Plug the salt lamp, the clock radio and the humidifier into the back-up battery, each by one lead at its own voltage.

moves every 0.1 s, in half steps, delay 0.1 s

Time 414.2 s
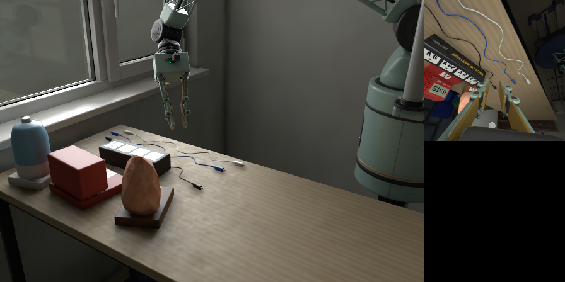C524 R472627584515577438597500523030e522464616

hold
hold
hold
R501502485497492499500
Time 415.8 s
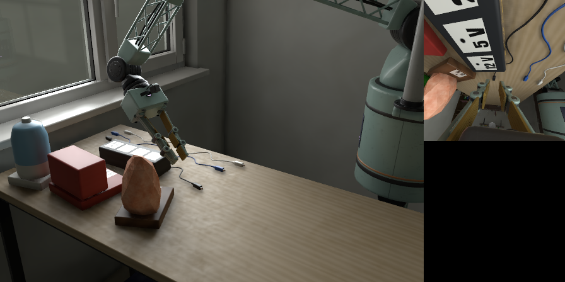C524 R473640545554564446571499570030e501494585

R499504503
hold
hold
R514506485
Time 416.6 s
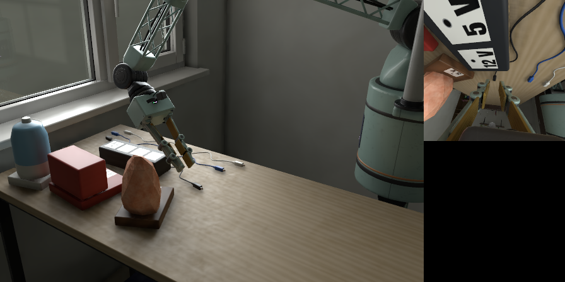C524 R479645539553564445572500570030e502493582

R532540464
R520534478
R511528488
R504518494
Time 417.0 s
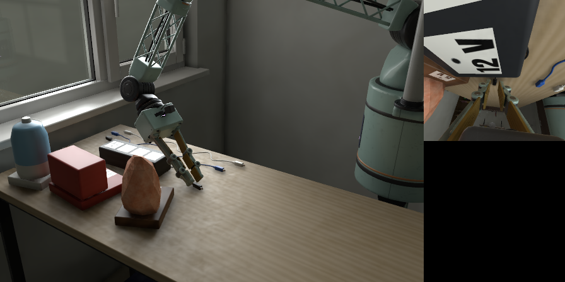C524 R486653532554564445572499570025e500497576

R502510499
R500508500
R500508500500500500490
R500508500500500500490
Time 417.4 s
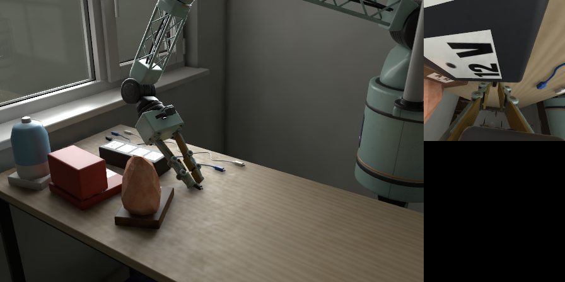C524 R486654532554564445572500570024e500498577

R500508500501500502490
R500508500503500501490
R502508499503500501492
R500508500500498500493
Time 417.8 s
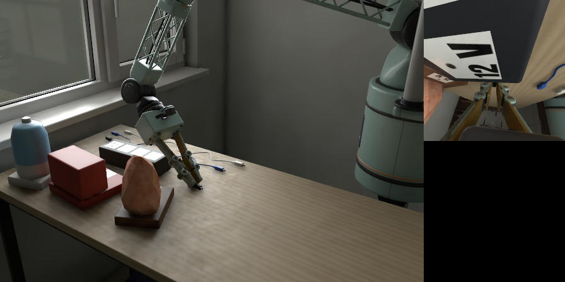C524 R486654532553564445572500569012e500498576

R502508499500500500494
R502508499502500499494
R502508499503500501494
hold
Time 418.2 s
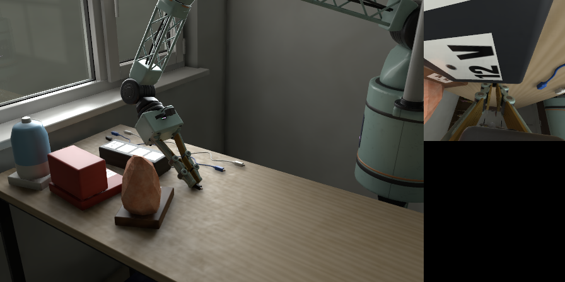C524 R486654532554564445572500570012e500498576

hold
hold
hold
R501490504503498503500
R500470513506496506500
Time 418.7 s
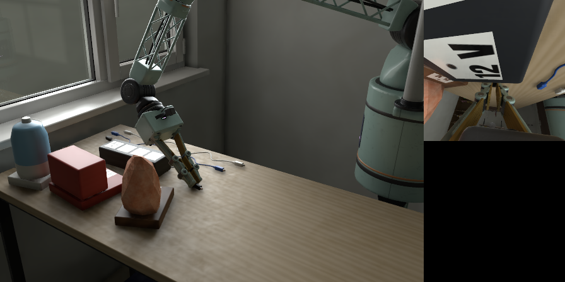C524 R486654532554564445572500570011e500497576

R498450532517488518500
R493440555526480527500
R486440577536472536500
R476444591541466541500
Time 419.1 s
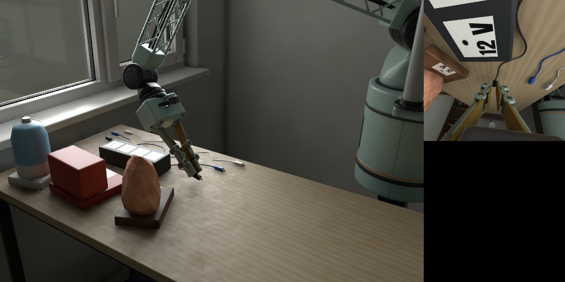C524 R485646538549574454567502574011e505482575

R465450596543462545500
R454454594541462547500
R444458589540460548500
R435460583536458549500
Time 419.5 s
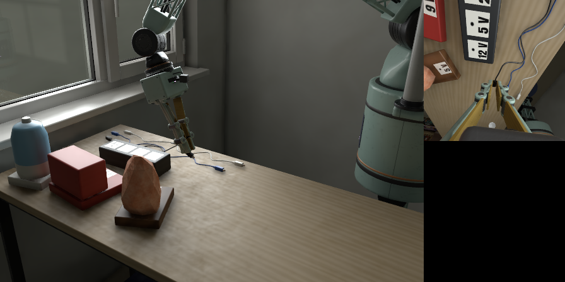C524 R479635557530594484548500588011e519457571

R428464573531458548500
R423468564526460546500
R423472547521464542500
R427478535513466538500
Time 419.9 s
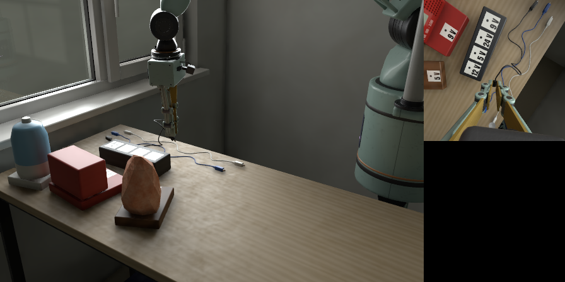C524 R463628574495600507519494598011e529442569

R427478529508468537500
R423482522501468535500
R418484513495466535500
R413488506493464534500
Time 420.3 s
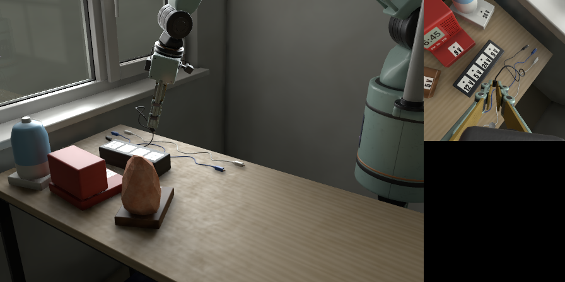C524 R450624579473596508501492600011e531440572

R410490501491462535500
R406494496489462535500
R411504488486460534500
R431514483484464527500
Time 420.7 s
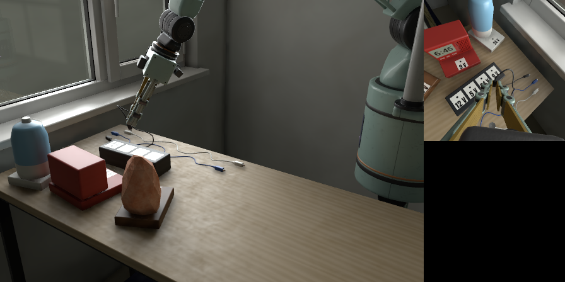C524 R432623579452588494476494597011e528444580

R451522485482472521500
R473522490486480513500
R486520496489486510500
R496516499493492504500
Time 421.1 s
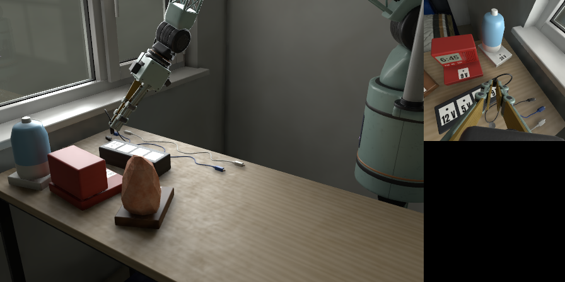C524 R421627576444579474457498590011e521456591

R498508501497496503500
R500504500498498501500
hold
hold
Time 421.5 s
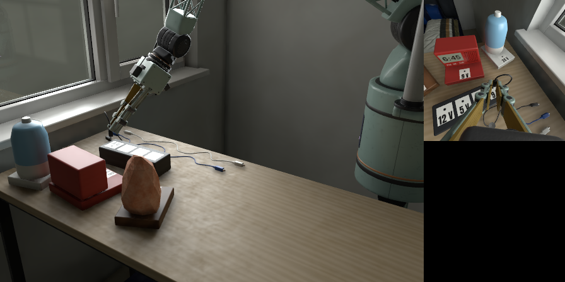C524 R421628576443577471454500589011e520457592

hold
R499510498
R501520496
R501526496
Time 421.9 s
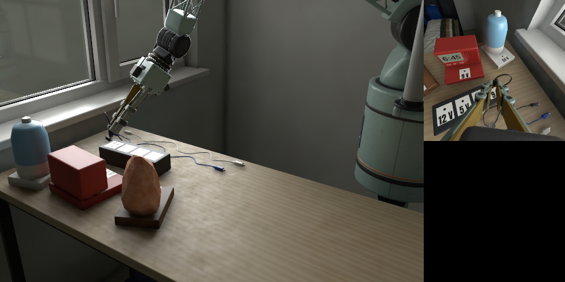C524 R421630575444577470454500589011e519459592

R501524497
R500522500
R500520500
R500518500
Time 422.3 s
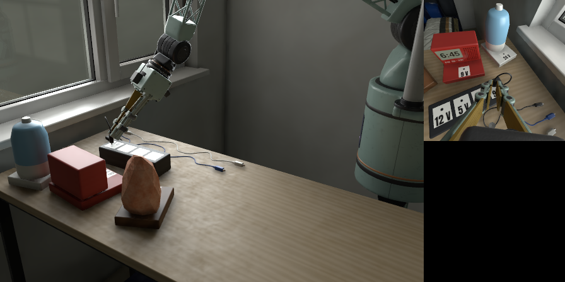C524 R421635575443577470454500589011e517462592

R500520500
R500526500
R500528500
R500526500
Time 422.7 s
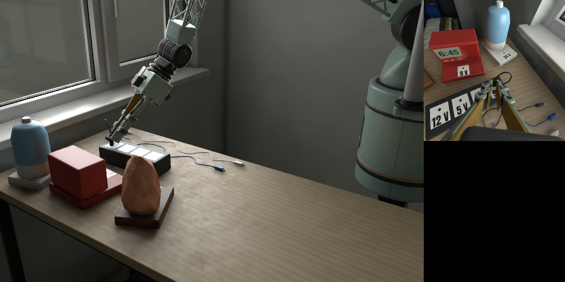C524 R421636575442576470454500589011e516464593

hold
hold
hold
R500508500
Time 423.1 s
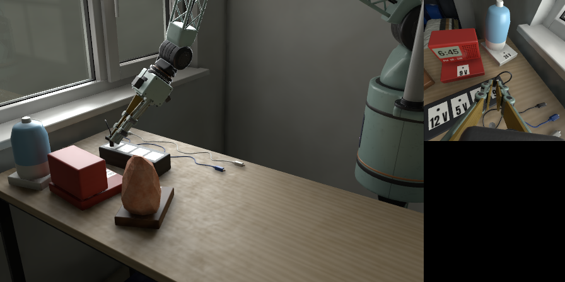C524 R421637575442575470454500589011e516465593

R500498500
R500494500
hold
hold
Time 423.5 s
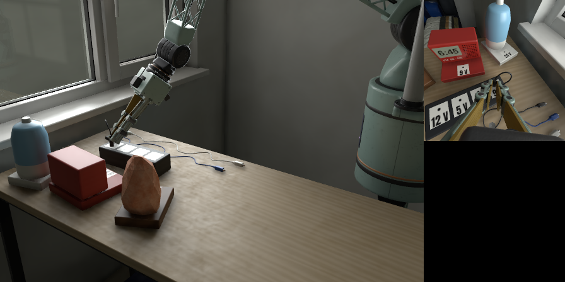C524 R421637575444577470454501589011e516464593

R501500502
R501504502499498498518
hold
hold
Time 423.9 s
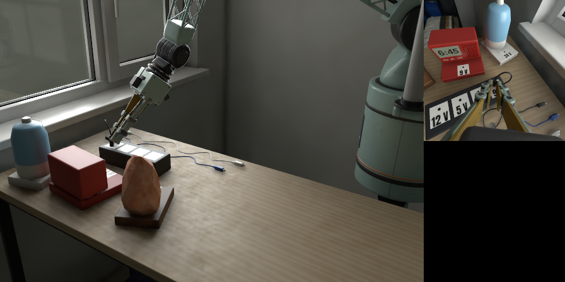C524 R421637575444577470453501588012e516464593

hold
hold
hold
hold
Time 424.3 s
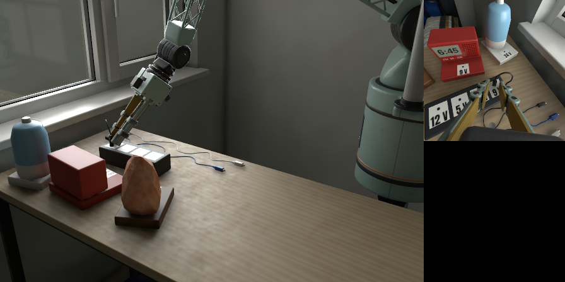C524 R421638575444577470454500589030e516465593

R508488506500502500500
R519472513500504500500
R531452528498510501500
R533444540496516501500
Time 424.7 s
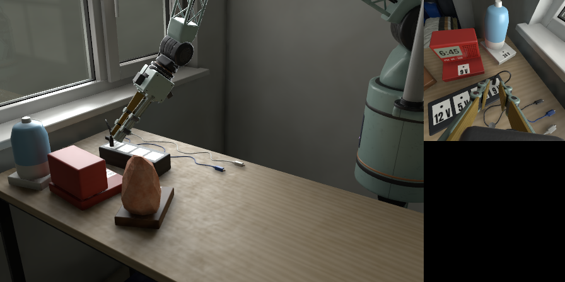C524 R423634577442577471456500590030e517462593

R519454549495528504500
R501472552494540506500
R486490553494544508500
R478500554496544508500
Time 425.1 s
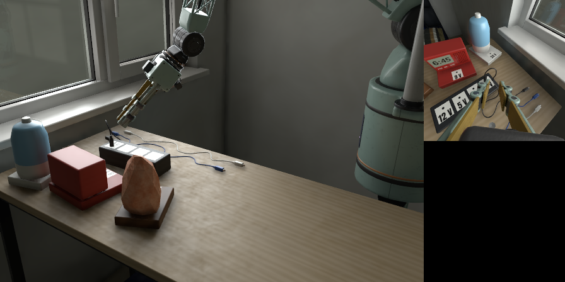C524 R426625588433573484480504598030e523453595

R471508550499544509500
R465514546503544509500
R465516546507544508500
R464520544507544508500
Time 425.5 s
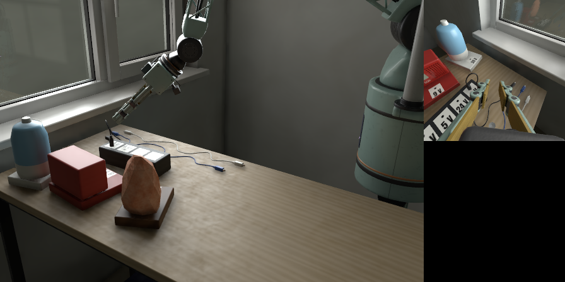C524 R419627598428569503509505599030e520458590

R464524542510546509500
R465526539511548509500
R467526539511548509500
R468530536511548507500
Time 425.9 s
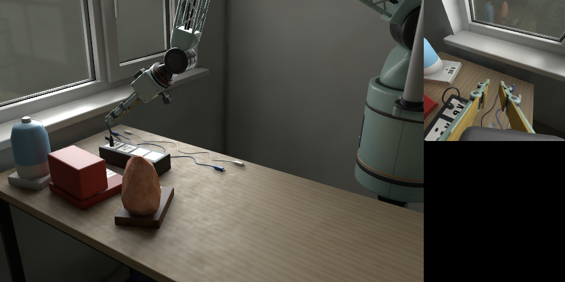C524 R413631606428565525535502594030e515464584

R471534533510548505500
R476534523508544504500
R484532516506538504500
R492526507505528502500
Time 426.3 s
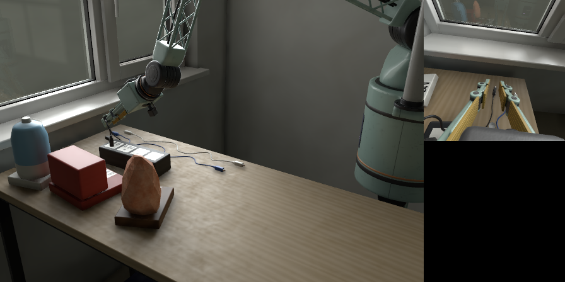C524 R407638613437562547561501579030e508476574

R496520499504516501500
R499512498503508501500
hold
hold
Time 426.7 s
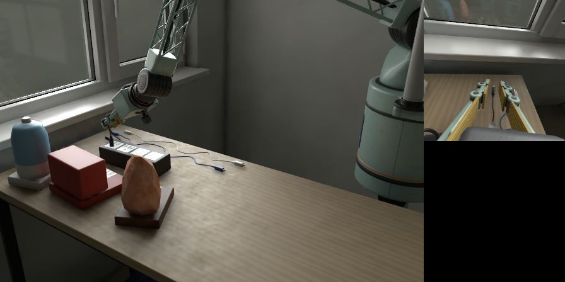C524 R407641613442561555569500572030e505483568

hold
R498502501
R498514505500492500500
R496530508500482500495
R498544511500478500500
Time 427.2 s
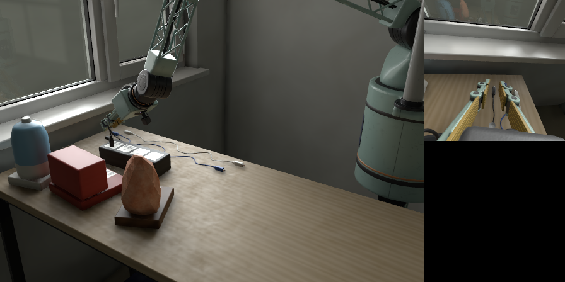C524 R406642613441561554568500574030e505484569

R499548509500478500500
R499542504498484501500
R501534502
R500522500498496501500
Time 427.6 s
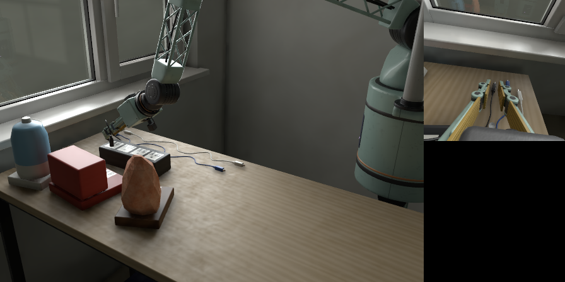C524 R406652615435561546557500582025e502491576

R498512501
R498506501500498500490
R498506501500500500490
R498506501500500500490
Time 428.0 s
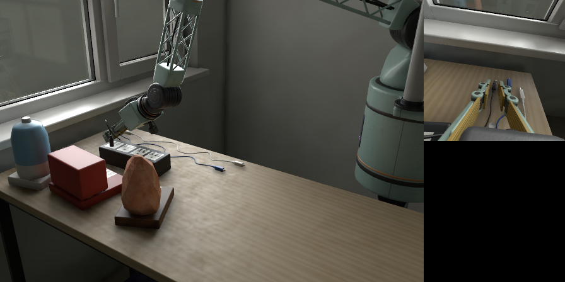C524 R406654615434560545556500583019e502492576

R501504502500500500485
hold
R501504502499500498500
hold
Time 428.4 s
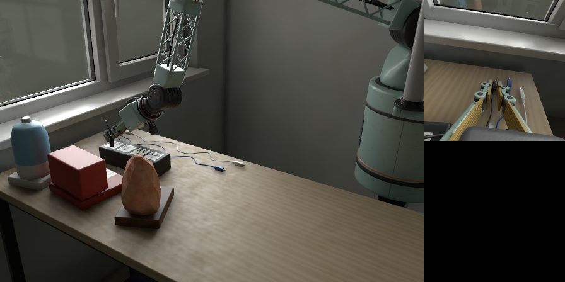C524 R406654615434560545556500583014e502492576

hold
hold
hold
hold
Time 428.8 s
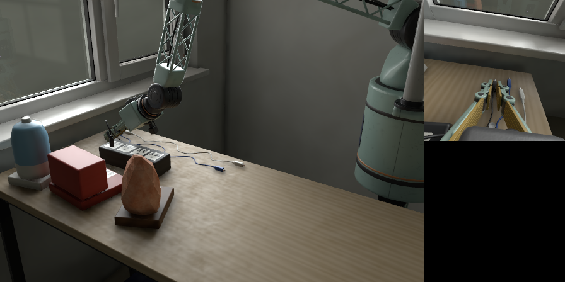C524 R406654615434560545556500583011e502492576

hold
R499486498498500501500
R500464494496502501500
R503432484485504501500
R504412473475508500500
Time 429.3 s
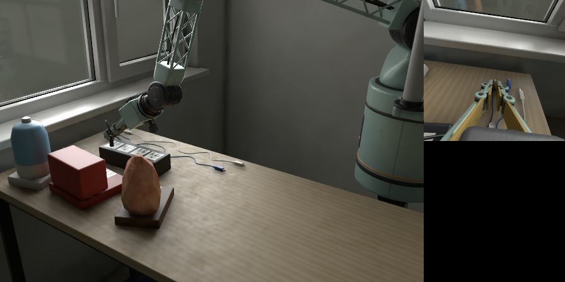C524 R406651615433560544556502583011e503489576

R505396458463512498500
R507390441454512496500
R510390425449512494500
R511398414444514492500
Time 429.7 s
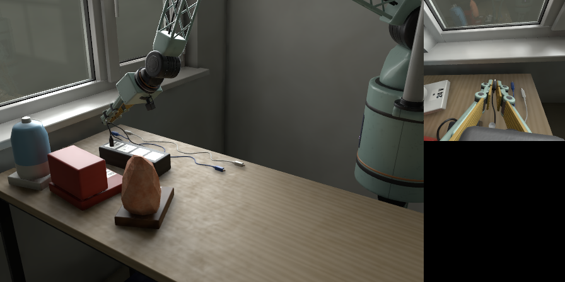C524 R407631606436568535562520576011e513467576

R510416406444514490500
R510432406443512488500
R510450410447510486500
R509464415450508483500
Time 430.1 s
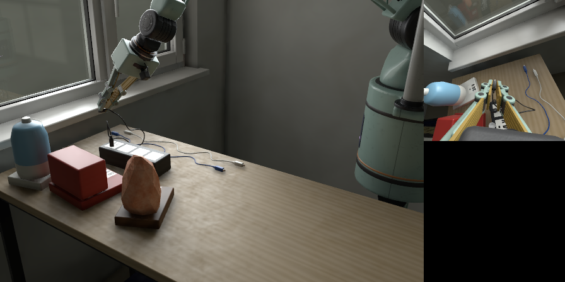C524 R410612586443582511572543554011e527445575

R503474410451508481500
R506488407452510476500
R506502401450512471500
R511522397445512464500
